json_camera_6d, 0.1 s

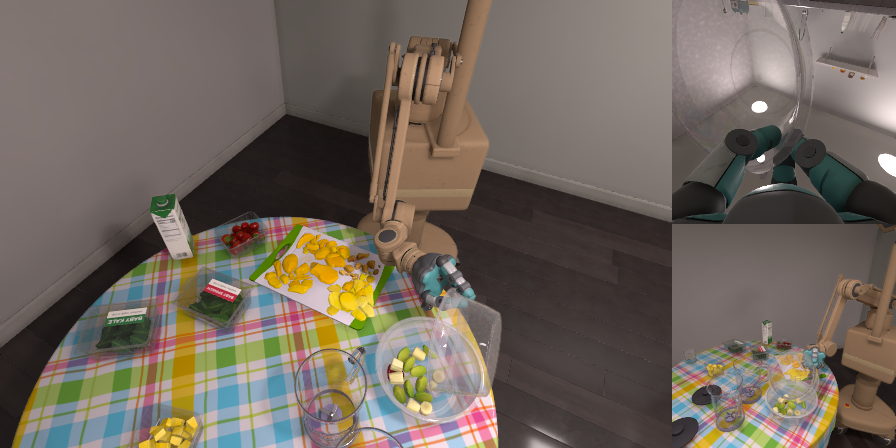R 253 140 740, 56 39 -73, 67 -73 13, 0, tips 0 -14 118, 7 4 118, -8 4 119. Camera 876, 0 -70 -71
{"arm": {"position": [0.253, 0.140, 0.740], "rotation": [0.479, 0.562, 0.674, 0.674, -0.727, 0.127], "gripper": 0.000, "thumb": [0.000, -0.014, 0.118], "index": [0.007, 0.004, 0.118], "middle": [-0.008, 0.004, 0.119]}}

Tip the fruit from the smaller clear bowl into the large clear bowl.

{"arm": {"position": [0.253, 0.139, 0.739], "rotation": [0.479, 0.563, 0.673, 0.674, -0.727, 0.129], "gripper": 0.000, "thumb": [0.000, 0.000, 0.107], "index": [-0.014, -0.007, 0.096], "middle": [0.013, -0.007, 0.098]}}
